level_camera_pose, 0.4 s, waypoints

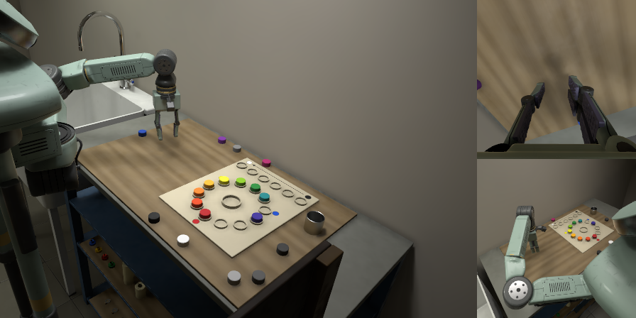R -193 601 1159, 2 100 1, -95 2 -33, 42. Base. Camera 678, 5 51 86, 100 -9 0
R452650540502600501405502467042 B500500500

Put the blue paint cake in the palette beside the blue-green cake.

R426653561500600500404501473042
